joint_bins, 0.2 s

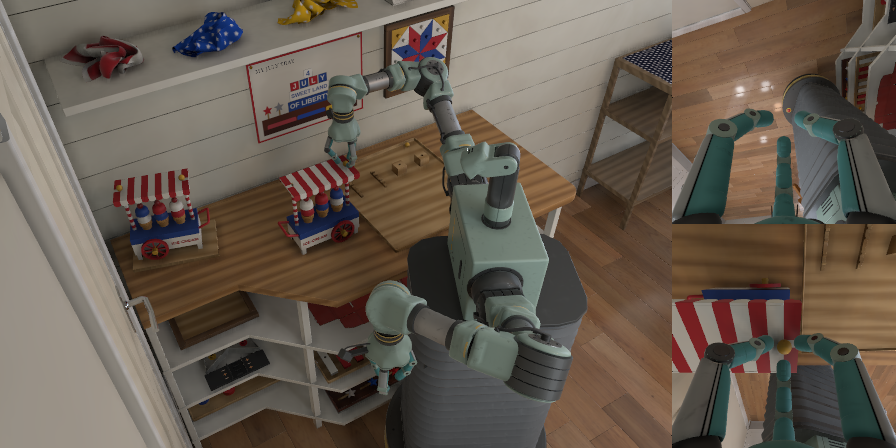R joints -17 116 30 107 -101 115 -7, 373 -434 274, 0 0 -100, -100 5 0, 28, tips 0 -22 146, 19 11 146, -19 11 146. L joints -3 127 20 128 -80 95 -33, 304 336 278, 0 0 -100, 69 -73 0, 30, tips 0 23 147, 20 -11 146, -20 -12 147. Torso joints 320. Base. Camera 374 1053 1395, 2 -73 -68, -100 1 -4

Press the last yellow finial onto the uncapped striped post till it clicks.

140 127 120 124 123 137 128 53 128 128 128 129 129 128 127 129 128 128 128 128 128 128 128 128 54 128 128 128 128 128 128 128 128 128 128 128 128 128
